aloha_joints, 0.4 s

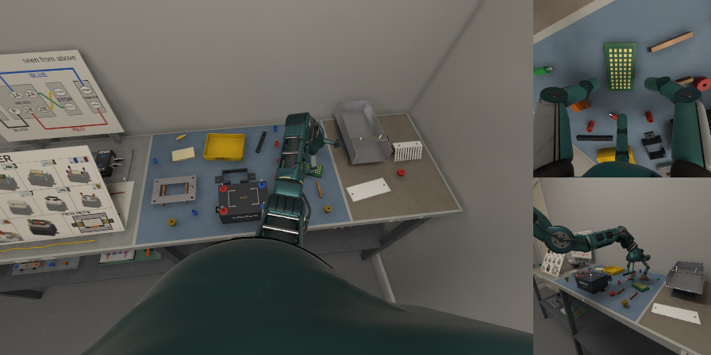R joints 20 36 63 -23 -66 -143, 583 -228 921, 0 0 -100, -59 81 0, 75, tips 0 -46 153, 40 23 153, -40 23 153. Torso joints 768. Base. Camera 97 -11 1648, 51 -8 -86, -16 -99 0
[0.354, 0.625, 1.098, -0.401, -1.146, -2.495, 0.51, 0.000, -0.046, 0.153, 0.040, 0.023, 0.153, -0.040, 0.023, 0.153, 0.768, 0.000, 0.000, 0.000]

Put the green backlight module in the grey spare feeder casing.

[0.353, 0.632, 1.058, -0.409, -1.116, -2.479, 0.51, 0.000, -0.046, 0.153, 0.040, 0.023, 0.153, -0.040, 0.023, 0.153, 0.768, 0.000, 0.000, 0.000]
